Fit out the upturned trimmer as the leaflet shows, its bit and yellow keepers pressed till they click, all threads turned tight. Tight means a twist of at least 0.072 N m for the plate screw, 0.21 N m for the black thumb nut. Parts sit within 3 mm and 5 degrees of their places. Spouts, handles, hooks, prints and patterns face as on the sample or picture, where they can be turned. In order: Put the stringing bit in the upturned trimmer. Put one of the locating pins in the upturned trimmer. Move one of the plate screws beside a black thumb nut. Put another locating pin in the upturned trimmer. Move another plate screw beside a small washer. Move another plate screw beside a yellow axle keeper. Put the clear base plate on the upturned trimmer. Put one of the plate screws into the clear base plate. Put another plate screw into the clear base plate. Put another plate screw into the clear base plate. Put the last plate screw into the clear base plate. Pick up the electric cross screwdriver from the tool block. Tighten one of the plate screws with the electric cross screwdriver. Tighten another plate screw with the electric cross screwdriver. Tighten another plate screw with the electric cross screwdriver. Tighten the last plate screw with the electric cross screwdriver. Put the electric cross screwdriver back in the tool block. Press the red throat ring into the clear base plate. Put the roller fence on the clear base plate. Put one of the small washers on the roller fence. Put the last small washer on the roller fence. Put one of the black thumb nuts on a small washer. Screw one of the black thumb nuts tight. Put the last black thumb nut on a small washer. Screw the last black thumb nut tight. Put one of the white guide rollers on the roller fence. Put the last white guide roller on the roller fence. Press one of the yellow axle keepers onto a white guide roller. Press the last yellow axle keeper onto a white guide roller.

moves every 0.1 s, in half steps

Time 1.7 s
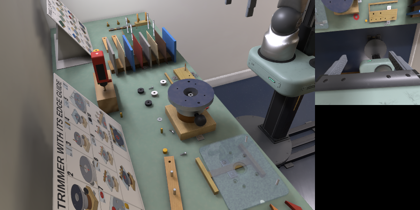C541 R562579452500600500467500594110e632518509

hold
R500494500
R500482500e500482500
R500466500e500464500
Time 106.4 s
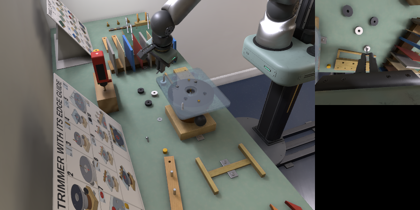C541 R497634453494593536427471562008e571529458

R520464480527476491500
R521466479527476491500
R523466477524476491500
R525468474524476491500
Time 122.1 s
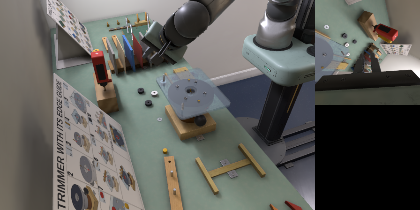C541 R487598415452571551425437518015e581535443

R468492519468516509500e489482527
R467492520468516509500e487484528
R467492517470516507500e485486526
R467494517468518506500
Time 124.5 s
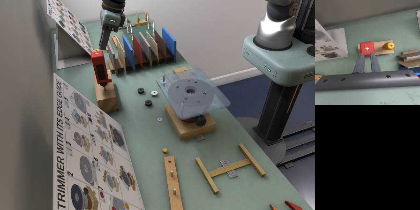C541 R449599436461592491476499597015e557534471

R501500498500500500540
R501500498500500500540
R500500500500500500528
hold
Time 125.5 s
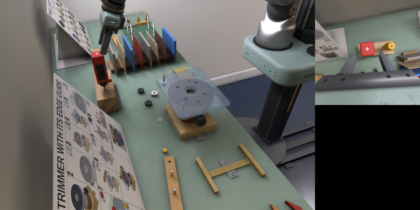C541 R449602436462592491475500597060e556535471

R482542497498494499500
R481542495497494500500
R484544495499494502500
R482542494500494500500
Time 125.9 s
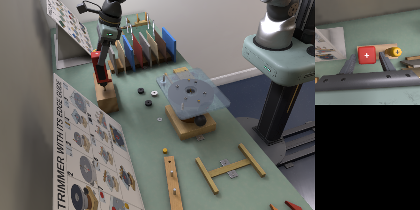C541 R445611435462592488471501596060e551540471

R483540492
R485536496
R490524497
R494516498
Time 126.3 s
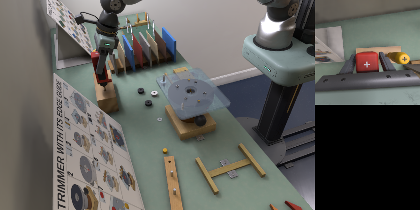C541 R442618434463592488470501595060e548546470

hold
hold
R500500500
hold
R500500500500500500460
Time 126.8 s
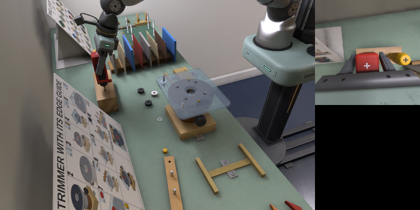C541 R442619434463592487470501595058e547546470

R500500500499500502460
R500500500499500502460
R500500500500500500490
R500500500500500500490
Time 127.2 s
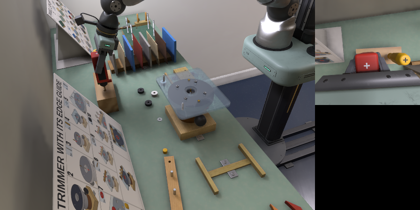C541 R441619434462592487470501595042e547546470

R500500500498500499490
hold
hold
R501500498500500500500
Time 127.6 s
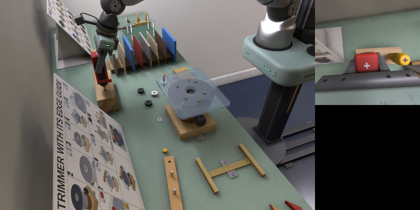C541 R441619434462592487470501595042e547546470

hold
hold
R500476500
R500448500
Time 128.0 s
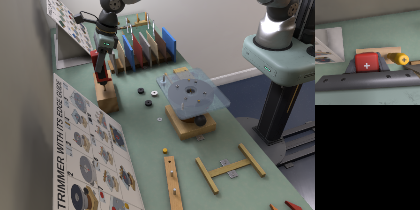C541 R441615434463592487470501595042e547546470

R503416500
R510400497
R530400490
R553410483
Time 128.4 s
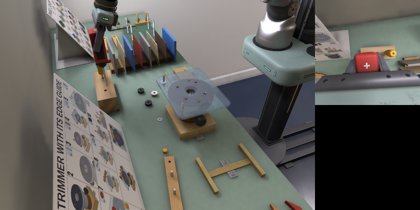C541 R446595432462592487470501595042e552540471

R573426477
R583440473
R589454469
R593462470503500500500
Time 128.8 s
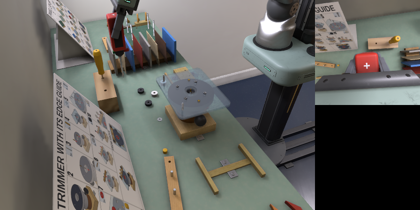C541 R465583426462592487470501595042e567525471

R597472468
R598478467
R600486468
R600490468
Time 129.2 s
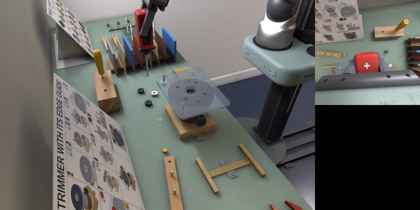C541 R487579419462592488470500595042e584514473

R598494467
R595498467
R578506474
R553512483
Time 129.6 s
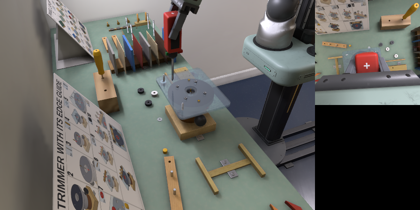C541 R506580412462592488470500595042e596509476

R526514492
R508512496
R501508498
hold
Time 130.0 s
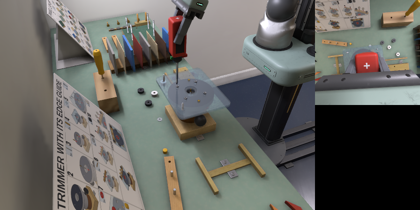C541 R508582412462592488470500595042e597508476

hold
hold
R499504502501500498500
R499510502
R500514500
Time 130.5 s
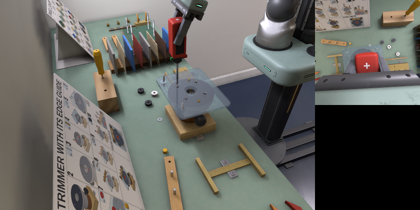C541 R508584412463592489470500595042e597509475

R503516500
R502516501
R500518500
R498520499
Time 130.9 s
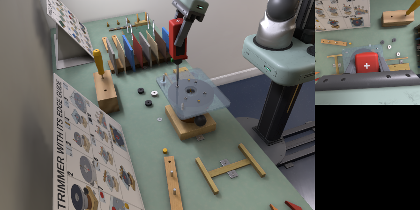C541 R508584412462592488470500595042e597508476

hold
hold
hold
R497520500
